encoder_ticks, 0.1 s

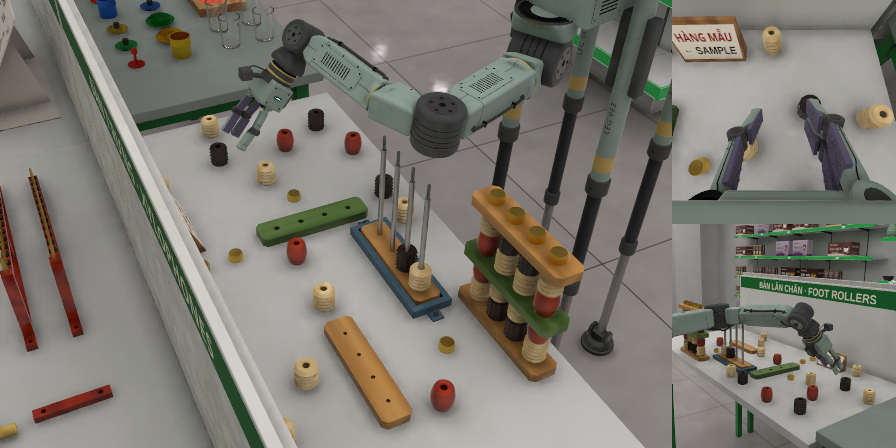R joints -17 90 83 105 -53 -86 105, 782 -314 91, 62 -13 -77, -21 -98 0, 55. Torso joints 619. Base. Camera 1456 934 1021, -46 -61 -64, -80 60 0
1850,3070,2998,3243,1441,1069,3244,55,619,0,0,2048

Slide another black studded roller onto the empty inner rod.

1911,3066,3006,3167,1458,1088,3251,55,619,0,0,2048
